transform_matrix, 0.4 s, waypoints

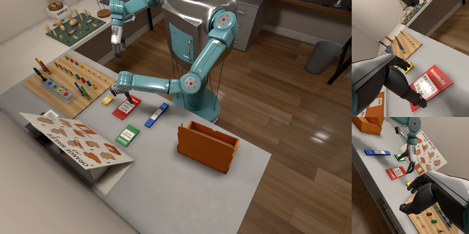R 435 -183 192, 0 0 -100, 82 57 0, 45, tips 15 17 125, 21 77 126, 4 77 125. L 582 15 87, 0 0 -100, -26 97 0, 96, tips 15 10 123, 21 -104 125, 4 -104 125. Base. Camera 750 713 853, -32 -45 -83, -76 65 -5
right matrix: -0.575 0.818 0.002 0.435 0.818 0.575 -0.001 -0.183 -0.002 0.001 -1.000 0.192; gripper: 0.045; thumb: 0.015 0.017 0.125; index: 0.021 0.077 0.126; middle: 0.004 0.077 0.125
left matrix: -0.965 -0.261 0.001 0.582 -0.261 0.965 0.000 0.015 -0.001 0.000 -1.000 0.087; gripper: 0.096; thumb: 0.015 0.010 0.123; index: 0.021 -0.104 0.125; middle: 0.004 -0.104 0.125
base: 0.000 0.000 0.000

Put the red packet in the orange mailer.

right thumb: 0.015 0.016 0.125; index: 0.021 0.077 0.125; middle: 0.004 0.077 0.126
left matrix: -0.965 -0.262 0.001 0.582 -0.262 0.965 0.000 0.015 -0.001 0.000 -1.000 0.087; gripper: 0.083; thumb: 0.015 0.011 0.123; index: 0.017 -0.105 0.125; middle: 0.004 -0.059 0.109
